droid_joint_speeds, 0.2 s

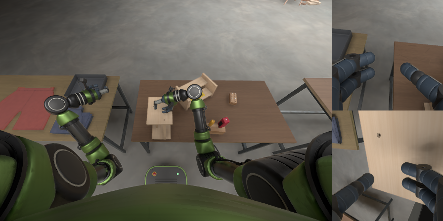R joints -12 7 115 68 -91 123, 467 37 391, 0 51 -86, 1 -86 -51, 36, tips 0 -27 145, 12 26 147, -12 27 147. L joints 39 6 127 68 -101 64, 548 370 484, 85 -1 -52, 0 -100 1, 33, tips 0 26 145, 12 -25 147, -12 -24 146. Torso joints 824. Base. Head 0 60. Camera 100 1 1013, 50 0 -87, 0 -100 0

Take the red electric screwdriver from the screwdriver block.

[0.00, 0.00, 0.00, 0.00, 0.00, 0.00, 0.71, 0.000, 0.000, 0.000, 0.000, 0.000, 0.000, 0.000, 0.000, 0.000, 0.00, 0.01, 0.00, 0.00, 0.00, 0.00, 0.73, 0.000, 0.000, 0.000, 0.000, 0.000, 0.000, 0.000, 0.000, 0.000, 0.000, 0.000, 0.000, 0.00, 0.00, 0.00]
